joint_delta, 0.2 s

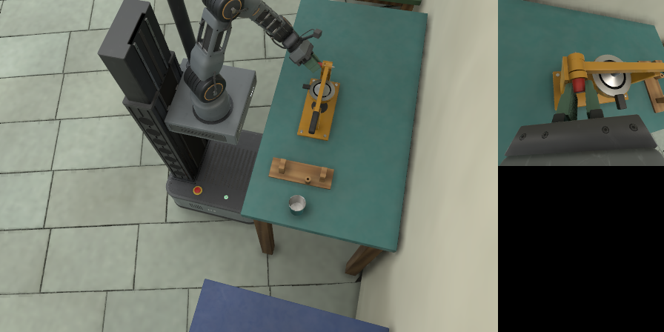R joints -51 17 132 95 -50 112, 411 211 148, 77 -26 -59, -1 -92 40, 16. Torso joints 457. Base. Camera 524 -729 1416, -18 36 -92, 96 26 -9

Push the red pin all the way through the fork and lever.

R500502499500497502513 B500500500
